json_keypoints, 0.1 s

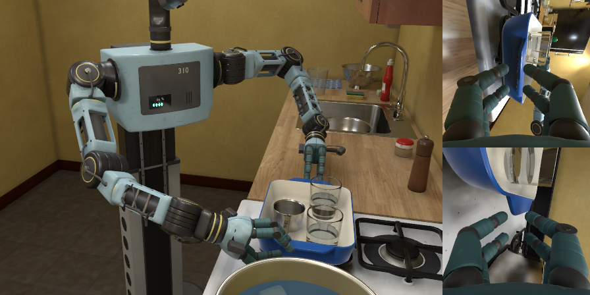R 681 -19 99, 45 81 -37, 18 32 93, 23, tips 19 -19 131, 19 20 131, -19 20 131, -19 -20 131. L 434 299 99, 70 -63 -34, 26 -22 94, 19, tips 19 17 131, 19 -18 131, -19 -18 131, -19 18 131. Camera 1249 -518 622, -79 49 -37, 52 85 1
{"right": {"points": [626.2, -115.8, 143.2, 676.7, -25.7, 78.4, 684.7, -11.7, 118.6], "thumb": [18.6, -19.5, 130.8], "index": [18.6, 20.0, 130.7], "middle": [-18.6, 20.0, 130.7], "ring": [-18.6, -20.1, 130.7]}, "left": {"points": [350.4, 375.0, 140.0, 439.1, 294.9, 117.9, 429.0, 303.7, 80.8], "thumb": [18.6, 17.4, 131.2], "index": [18.6, -18.3, 131.0], "middle": [-18.6, -18.3, 131.0], "ring": [-18.6, 18.3, 131.0]}}

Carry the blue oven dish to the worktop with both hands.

{"right": {"points": [641.3, -83.0, 139.7, 693.7, 7.4, 78.1, 700.6, 19.1, 111.4], "thumb": [18.6, -15.4, 130.8], "index": [18.6, 16.0, 130.7], "middle": [-18.6, 16.0, 130.7], "ring": [-18.6, -16.1, 130.7]}, "left": {"points": [372.3, 358.8, 136.4, 461.1, 281.0, 109.8, 453.3, 287.9, 81.3], "thumb": [18.6, 12.4, 131.2], "index": [18.6, -13.3, 131.0], "middle": [-18.6, -13.3, 131.0], "ring": [-18.6, 13.3, 131.0]}}
